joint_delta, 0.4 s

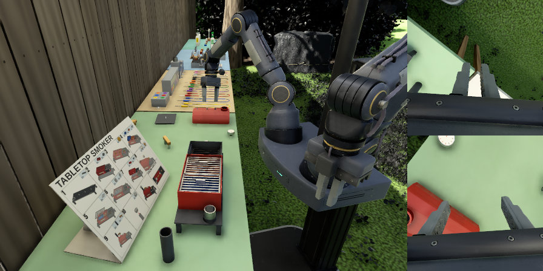R joints 32 24 -40 89 22 70 -17, 282 -544 174, 11 32 -94, 85 45 25, 79. L joints 17 -12 -7 114 -21 71 2, 272 387 298, 0 0 -100, -34 94 0, 16. Torso joints 575. Base. Camera 618 729 675, -20 -85 -48, -97 23 -1

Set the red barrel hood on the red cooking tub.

R499578395426517413836500 L500500500500500500500500 B500500500
